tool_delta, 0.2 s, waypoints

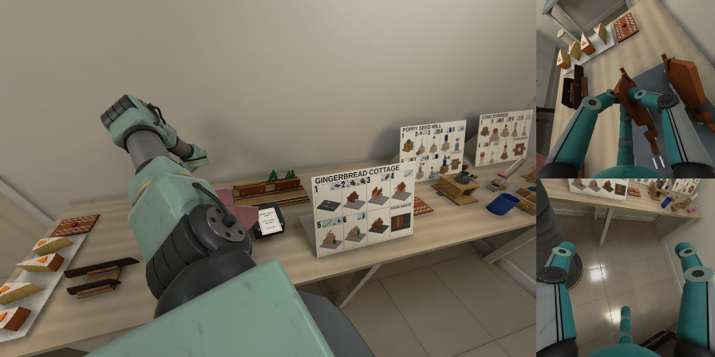R 376 193 -338, 30 65 70, 92 0 -39, 142, tips 0 -82 147, 71 41 147, -71 41 147. L -456 517 511, -78 57 -26, -31 1 95, 2, tips 0 13 146, 4 -4 145, -8 -4 144. Base. Head 62 40. Camera 1447, 0 64 76, 100 0 0

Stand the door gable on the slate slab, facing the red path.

R500500500 L499497502499499502510t501475484i486522484m511513491
